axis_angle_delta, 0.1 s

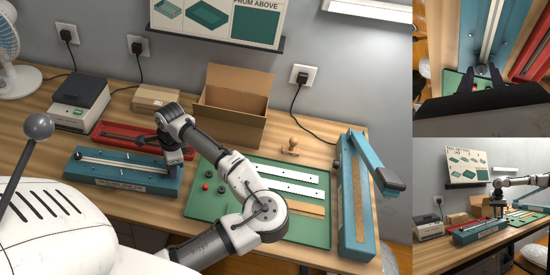R 672 11 76, -1 0 -100, 86 52 -1, 34. Base. Camera 58 -219 945, 66 14 -74, 26 -97 5

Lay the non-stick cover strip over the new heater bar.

position: 0.0 -0.1 2.2
base: 0.0 0.0 0.0
